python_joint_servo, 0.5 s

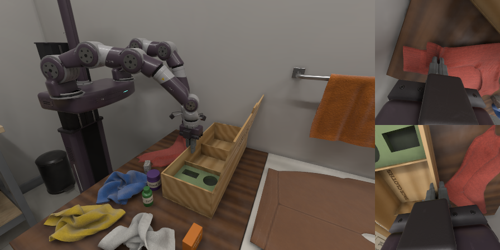R joints -15 71 15 49 0 46 114, 574 -53 92, 0 0 -100, -99 16 0, 10. L joints -3 62 21 80 1 16 15, 476 169 33, 1 -1 -100, 23 -97 1, 4. Torso joints 825. Base. Camera 797 -722 532, -31 86 -41, 94 34 -1
right.servo_j([-0.259, 1.234, 0.254, 0.854, 0.001, 0.798, 1.992])
right.gripper.move(0.010)
left.servo_j([-0.045, 1.086, 0.364, 1.404, 0.024, 0.273, 0.258])
left.gripper.move(0.004)
torso.move(0.825)
base.move(0.000, 0.000, 0.000)

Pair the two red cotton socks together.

right.servo_j([-0.251, 1.255, 0.237, 0.828, 0.005, 0.814, 1.984])
right.gripper.move(0.000)
left.servo_j([-0.049, 1.093, 0.360, 1.398, -0.009, 0.287, 0.293])
left.gripper.move(0.000)
